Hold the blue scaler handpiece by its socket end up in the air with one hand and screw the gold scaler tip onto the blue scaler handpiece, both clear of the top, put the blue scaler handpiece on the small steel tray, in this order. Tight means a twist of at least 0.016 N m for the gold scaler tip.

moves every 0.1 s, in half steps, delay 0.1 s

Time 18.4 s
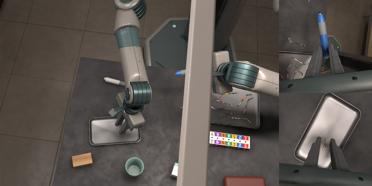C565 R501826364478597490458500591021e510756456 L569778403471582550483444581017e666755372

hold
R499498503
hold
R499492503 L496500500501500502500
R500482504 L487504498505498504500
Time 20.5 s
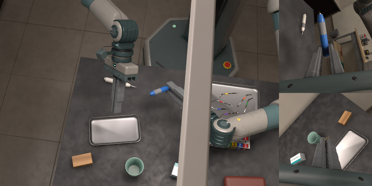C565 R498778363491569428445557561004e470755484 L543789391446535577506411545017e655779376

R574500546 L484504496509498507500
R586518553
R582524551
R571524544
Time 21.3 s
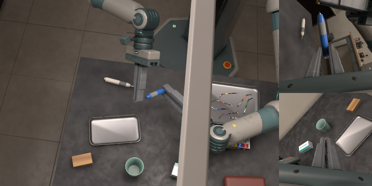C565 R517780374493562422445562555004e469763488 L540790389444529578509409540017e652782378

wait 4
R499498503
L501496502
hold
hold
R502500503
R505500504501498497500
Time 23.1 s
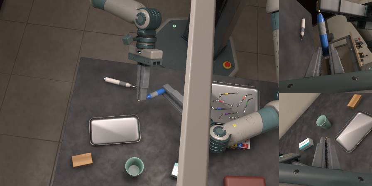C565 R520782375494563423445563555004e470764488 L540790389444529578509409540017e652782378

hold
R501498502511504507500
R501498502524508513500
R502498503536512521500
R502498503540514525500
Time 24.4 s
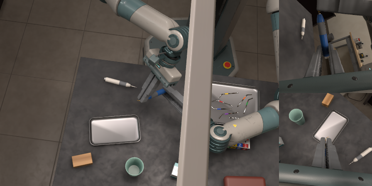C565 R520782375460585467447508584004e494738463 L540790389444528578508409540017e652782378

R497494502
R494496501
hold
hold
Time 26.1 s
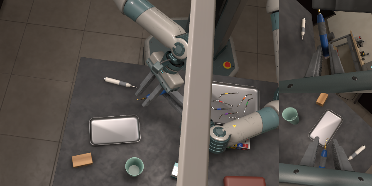C565 R519781375457586474450501587034e498731460 L541791389445530578511410542017e652782378

R514500512484512465500 L515528482458518516500
R519502512483510464500 L514528477453518519500
R519500512480508463500 L515528475453520519500
R522500513479504461500 L514524473451520520500
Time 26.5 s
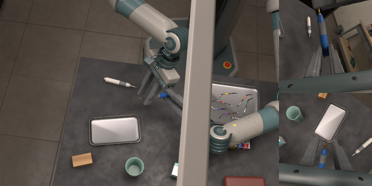C565 R522782376472591469457517589034e490736465 L543796385449543574524424560017e651780377

R522502513477502462500 L513522471451520520500
R521502511476498463500 L510522470451520520500
R521504511476496463500 L509520469451520520500
R522504510476494463500 L509516469453518519500
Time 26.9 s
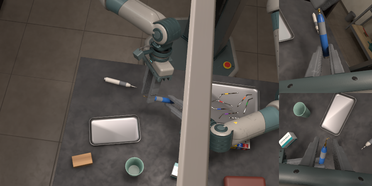C565 R525782377487590460463533587034e483741470 L545799381451554568536442573017e651778376

R522504510474490464500 L506512468453518519500
R523504512473488467500 L506510468453518519500
R523506512472484468500 L504506467451520520500
R522506510473482470500e468586556 L502504468451520520500
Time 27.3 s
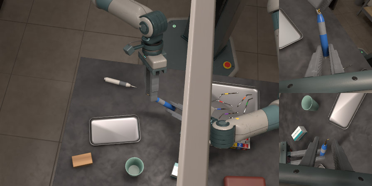C565 R528783378505585448467551580034e475751478 L546802376451565558549465580017e653776375

R523506507474480472500 L502502468453520519500
R523506507473478474500 L500500469454520521500
R523506507471476475500 L500496469454520521500
R523508507472474480500 L500494472454520521500
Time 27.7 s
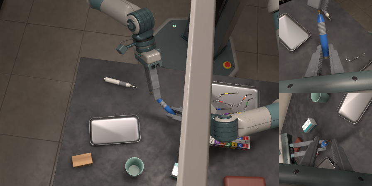C565 R532785379526573437469568566034e470767489 L546803370449574544561495579017e656774375

R522506505473472481500 L499490475456518520500
R518504503476474487500 L498490478459516518500
R513502502481480488500 L499490482468512512500
R508502502486486492500 L500492488477508509500
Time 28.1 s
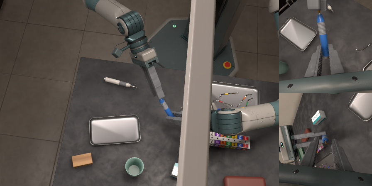C565 R535786380540562433468578553034e469774494 L546802366445577533567517572017e659774375

R505500504492492495500
R502500503
hold
hold
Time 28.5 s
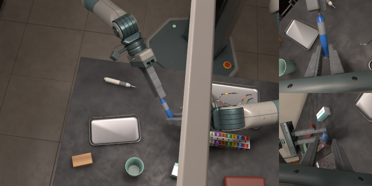C565 R536786380546557432467582547034e468777497 L546801364444578527569526568017e660773375

hold
R502498503500500500490
R504498502496496505500
R504498502481476527500
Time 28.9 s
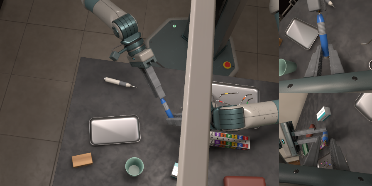C565 R537787380546557432467582546024e468777497 L546801364443578527569526568017e660773375

R502498503463454555500
R500496504449436578500
R500496504440426587500
R500498504438424591500
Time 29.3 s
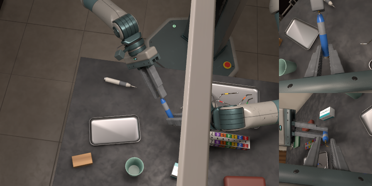C565 R537787380546557432437575521024e467774497 L546801364443578527569526568017e660773375

R499498503439422593500
R499498503437422594500
R501496502440424590500
R502498503452440571500e480430498
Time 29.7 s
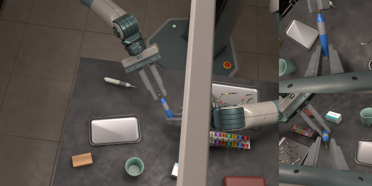C565 R537787380546557432412535469024e464767497 L546801364443578527569526568017e660773375

R507496503465456551500e475388497
R504496502477472535500e476334491
R502498503482478525500e489290486 Le495496499
R500498504486482520500e513266476
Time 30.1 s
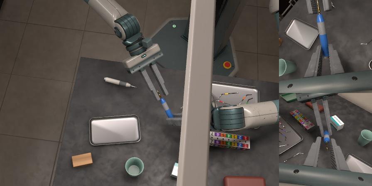C565 R538786379547557432417501444024e460753497 L546801364444578527569526568017e660773375

R494500506486484520500e545256466
R490498506487486522500e575270457
R487498505487486522500e585306456
R488498507489484521500e575364466
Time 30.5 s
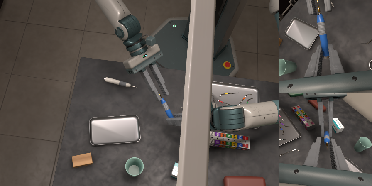C565 R538787379547556432423488437024e464717492 L546801364444578527569526568017e661773375

R492498510493488516500e552416478
Re533456485
Re520474490
Re513490490
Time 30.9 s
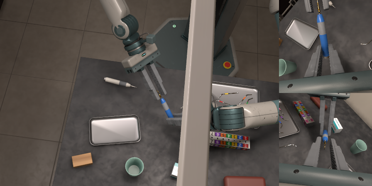C565 R536786380546557432428480433024e472701489 L546801364444578527569526568017e660773375

R503500505498500501500e510492489
Re508494493
R502500503
hold
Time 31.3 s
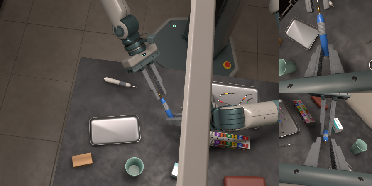C565 R536786380546557433429479433024e473700489 L546801364443578527569526568017e660773375

hold
hold
hold
R504502507e492512498
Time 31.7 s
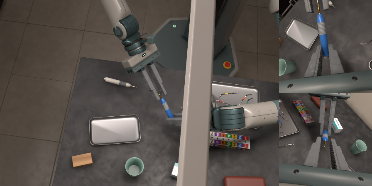C565 R537786379546557432429479433024e474699488 L546801364443578527569526568017e661773375

R504502507500500500476e488522503
Re488526500
hold
hold
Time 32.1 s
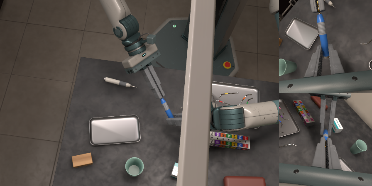C565 R537787379546557432429479433004e472702489 L546801364443578527569526568017e660773375

R506500506503504493500
R506500506521526469500e469554511 L500496504500502500500
R506500506542552438500e446602523
R501500506560574413500e442616528
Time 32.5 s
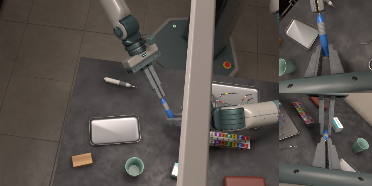C565 R537787379546558433423488437004e471703489 L546801364444578528569526568017e661773375

R501500506566584400500
R501500506569588393500
R505498504571590392500
R505498504571590392500
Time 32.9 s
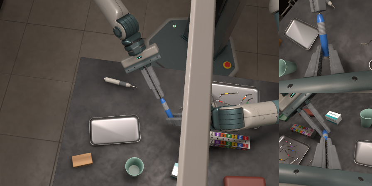C565 R537787380546557432414547481004e463718493 L546801364444578528569526567017e660773375

R503500505571590392500
R502500503571590392500 L499498503
R502500503572590391500e490552506
R502498503572590391500
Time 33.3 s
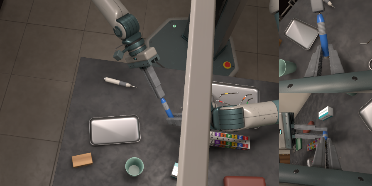C565 R537787380546557432458581540004e461726495 L546801365444578528569526567017e660773375

R502498503572590391500
R502498503571590392500
R502498503571590392500e497548502
R502498503571590392500
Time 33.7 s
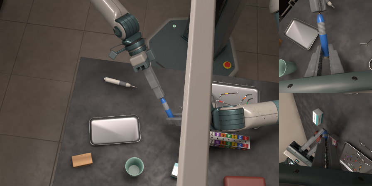C565 R537787380546557432530562573004e460733496 L546801364444578528569526567017e660773375

R502498503571590392500
R502498503571590392500e499546503
R502500503571590392500
R502498503572590391500
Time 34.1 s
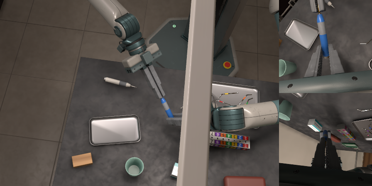C565 R537787380546557432585494552004e459742497 L546801364444578528569526567017e660773375

R502498503572588391500e504548500
R502498503572588391500
R502498503572590394500
R502500503573590393500
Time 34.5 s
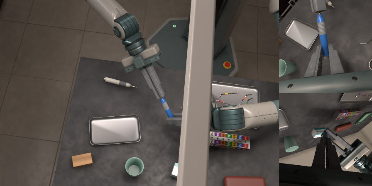C565 R537787380546557432580440504004e459748497 L546801364444578528569526567017e660773375

R502498503573590393500e509548499
R501500502572590391500
R500498504571590392500
R500498504571590392500e512548500
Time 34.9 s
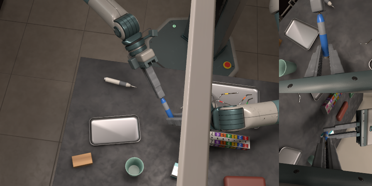C565 R537787380546557432525418448004e460755497 L546801364444578528569526567017e660773375

R500498504572590394500
R502498503572590391500
R502498503569584398500e517546494
R501500502550562423500
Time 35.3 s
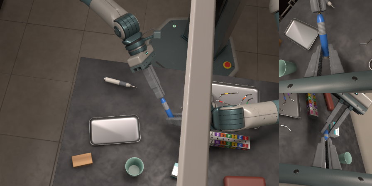C565 R537787380546557432446457427004e463764497 L546801365444578528570526567017e660773375

R499498503531536454500
hold
R500498504
hold
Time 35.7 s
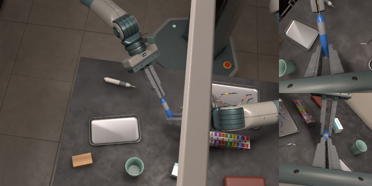C565 R537787380546557432429478433004e464767497 L546801365444578528569526567017e660773375

hold
R502498503500500500520
hold
hold
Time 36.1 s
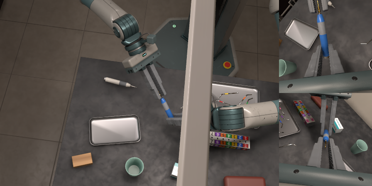C565 R537787380546557432429479433024e464767497 L546801364444578528569526567017e660773375

hold
R499498503496496505500
R499498503477474532500
R499498503456448563500e492470498
R499496503440426587500
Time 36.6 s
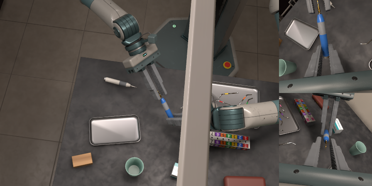C565 R537787380546557432435470430024e464767497 L546801364444578528569526567017e660773375

R499496503432416601500
R499496503430412605500e487450498
R500498504428410606500
R500498504428410606500e488448500
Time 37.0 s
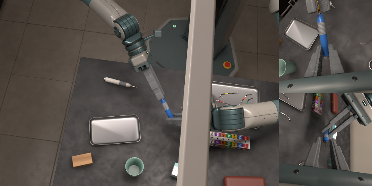C565 R537787380546557432494426433024e462760497 L546801364444578528569526567017e660773375

R499498503427410607500
R499496503427410607500
R500498504427410607500
R500498504427410607500e497454495
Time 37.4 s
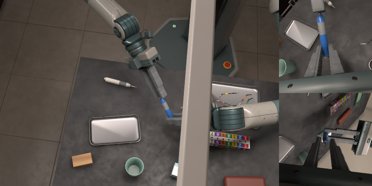C565 R537787380546557432562424478024e460753497 L546801364444578528569526567017e660773375

R500498504427410607500
R499498503427410607500
R499498503428410609500e500448493
R499498503429410608500
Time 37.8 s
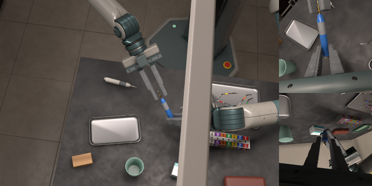C565 R537787380546557432588481544024e459744497 L546801364444578528569526567017e660773375

R500496504429410608500
R500496504428410606500e503456493
R500498504427410607500
R502498503427410607500
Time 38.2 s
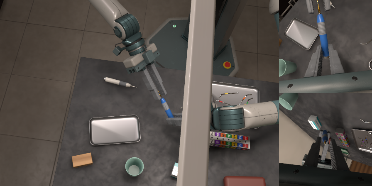C565 R537787380546557432557539572024e459738496 L546801364444578528569526567017e660773375

R502500503427410607500
R502498503428410609500
R499498503429410608500
R500496504429410608500e511450491
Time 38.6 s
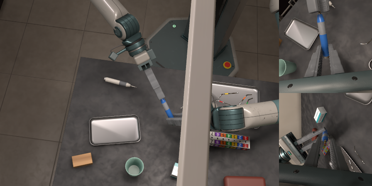C565 R537787380546557432488580558024e460732495 L546801364444578528569526567017e660772375

R500498504429410608500e514448489
R500498504427410607500
R500498504427410607500e516452488
R500498504427410607500
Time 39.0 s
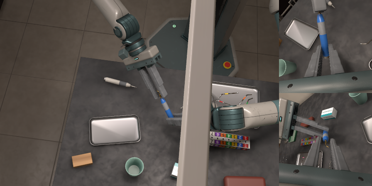C565 R537787380546557432427568506024e462724494 L546801364444578528569526567017e660773375

R500498504430412605500
R500498504439424593500
R502498503449436578500
R504498502456446563500e526452485
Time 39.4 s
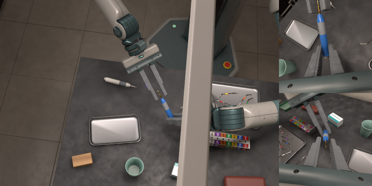C565 R537787380546557432413515453024e464717493 L546801364444578528569526567017e660773375

R502498503463454555500e537438480
R502496503473468540500
hold
hold
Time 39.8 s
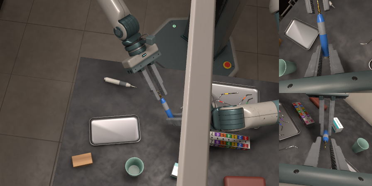C565 R537787379546557432427481434024e468709491 L546801364444578528569526567017e660773375

hold
R501500506
hold
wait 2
R504500507
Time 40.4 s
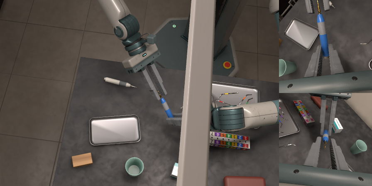C565 R537787379546557432429479433024e468707491 L546801364444578528569526567017e660773375

hold
R505502509
R504500507e506496494
Re509492492
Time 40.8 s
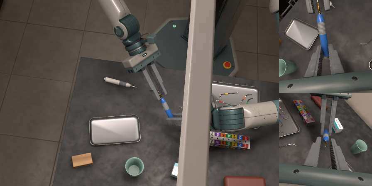C565 R537787380546557432429479433024e468708491 L546801364444578528569526567017e660773375

Re509488495
Re508494493
Re506496494
Re506496494
Re506496494
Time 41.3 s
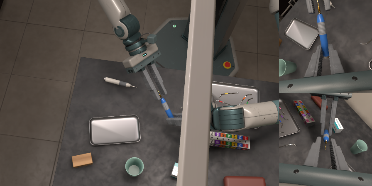C565 R537787380546557432429479433024e468708491 L546801364444578528569526567017e660773375

hold
R502498503e522470487
R499498503e527462484
R499498503500500500476e527466484
Re519478489
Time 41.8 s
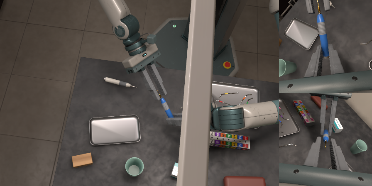C565 R537787379546557432429478433024e470705490 L546801364444578528569526567017e660773375

hold
hold
R500498504510512485500e496514500
R503498505526534461500e468560512
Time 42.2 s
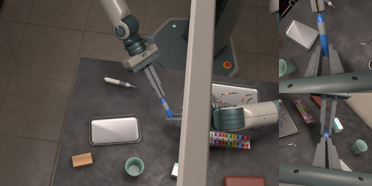C565 R537787380546557432429479433004e471703489 L546801364444578528569526567017e660773375

R503498505544554434500e449600524
R501498506558572414500e451604523
R501498506564582401500
R501498506568586396500
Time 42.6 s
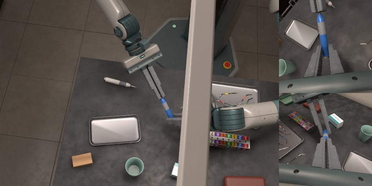C565 R537787379546558433412518456004e465713492 L546801364444578528569526568017e660773375

R503498505570588395500
R502498503571590392500
R500498504571590392500e488550507
R500498504571590392500
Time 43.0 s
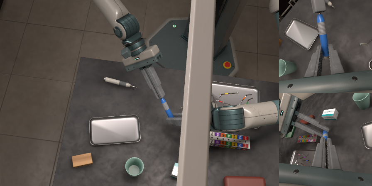C565 R537787380546557432431571513004e462723494 L546801364444578528569526567017e660773375

R500498504571590392500e493542504
R500498504572590391500
R500498504572590391500
R500498504572590391500
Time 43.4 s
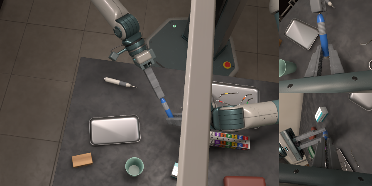C565 R537787380546557432495578562004e460730495 L546801365444578528569526567017e660773375

R500498504572590394500e495546503
R500498504572590394500
R500498504572590394500
R500498504572590391500e501552502
